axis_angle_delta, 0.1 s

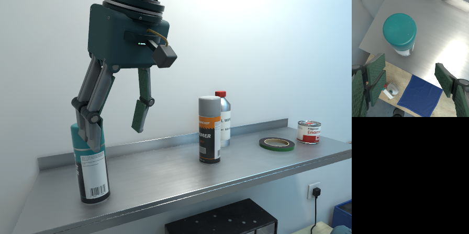R 363 572 175, 13 35 -93, 94 -34 0, 96. Camera 27 301 286, 90 38 -22, 38 -92 -3

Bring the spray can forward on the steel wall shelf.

position: 2.9 -3.4 2.0; rotation: 0.00 0.00 -1.00 3.5
